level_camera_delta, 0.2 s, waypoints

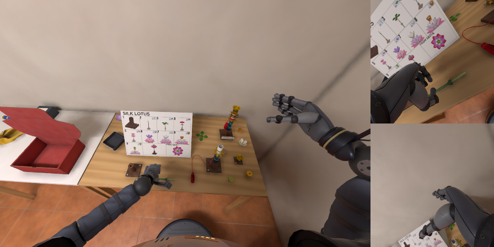R 271 286 303, -83 21 52, 53 1 85, 96, tips 15 -12 123, 21 106 124, 4 106 125, -13 107 122, -28 104 102. L -151 775 264, 0 100 0, -6 0 -100, 8, tips 17 -31 106, 18 -63 107, 6 -43 74, -10 -40 66, -21 -39 60. Base. Head -1 49. Camera 826, 0 77 64, 100 0 0

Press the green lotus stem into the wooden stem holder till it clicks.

R500500500500500500500 L500504499500500500499t500500500i500500500m500501500r500500500l500500500
